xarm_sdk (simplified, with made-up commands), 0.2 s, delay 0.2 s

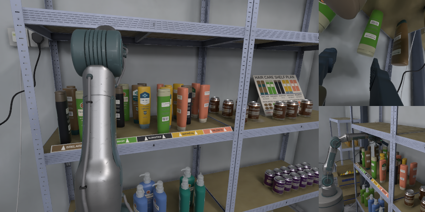R 694 24 1267, 71 40 -57, -49 87 -1, 82. Base. Camera -301 -27 1333, 93 -29 -22, -29 -96 1
arm.set_servo_cartesian([694.0, 23.6, 1266.7, -179.5, 55.0, -149.9])
arm.set_gripper_position(774)
base.move(0.0, 0.0, 0.0)

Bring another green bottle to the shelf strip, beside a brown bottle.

arm.set_servo_cartesian([695.7, 32.5, 1257.6, -179.5, 52.7, -150.0])
